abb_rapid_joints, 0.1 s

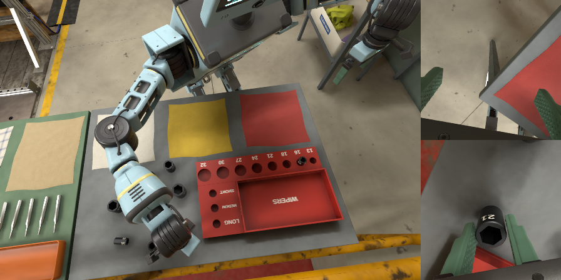R joints 137 59 -104 66 -83 89 -102, 589 -514 37, 0 1 -100, -95 -32 0, 35. L joints 155 46 -94 104 -65 102 -119, 477 222 202, 0 0 -100, 0 -100 0, 110. Torso joints 275. Base. Camera 655 -416 775, -37 18 -91, 55 84 -6
T_ROB_R: MoveAbsJ [137.2,58.7,-103.8,66.2,-82.5,89.3,-102.1], vmax, fine, tool0;
T_ROB_R: g_MoveTo 34.8;
T_ROB_L: MoveAbsJ [155.1,45.6,-94.0,104.3,-65.1,101.5,-119.5], vmax, fine, tool0;
T_ROB_L: g_MoveTo 110.0;
Set_torso [275.3];
Set_base [0.0,0.0,0.0];

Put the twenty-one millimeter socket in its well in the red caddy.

T_ROB_R: g_MoveTo 31.8;
Set_base [-0.1,0.0,0.0];
